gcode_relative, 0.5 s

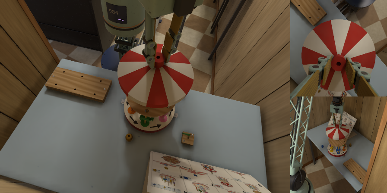R 655 338 369, 0 0 -100, -65 76 0, 38. Camera 994 367 733, -48 -8 -88, -25 97 5

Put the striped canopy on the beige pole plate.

G91 G1 X0.0 Y0.1 Z-49.5 A0.0 B0.0 C0.0 S30.6
